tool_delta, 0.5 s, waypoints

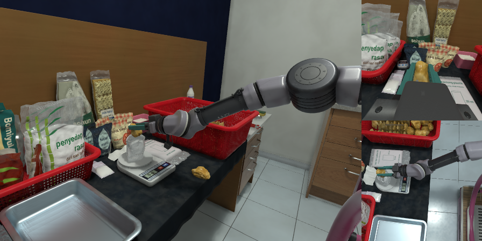R -175 293 791, -81 26 53, 54 0 84, 30. Camera 472, 2 31 95, 100 -5 0

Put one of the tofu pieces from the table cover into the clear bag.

R466498507498491500499
